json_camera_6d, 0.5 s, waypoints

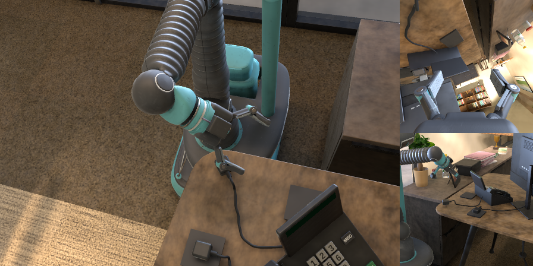R 109 29 778, 81 43 40, 47 -88 -1, 96. Camera 910, -14 -44 -89
{"arm": {"position": [0.109, 0.029, 0.778], "rotation": [-0.344, -0.198, 0.918, 0.473, -0.881, -0.013], "gripper": 0.096}}

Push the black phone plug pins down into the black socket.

{"arm": {"position": [0.097, 0.020, 0.789], "rotation": [-0.478, 0.046, 0.877, 0.405, -0.875, 0.267], "gripper": 0.096}}
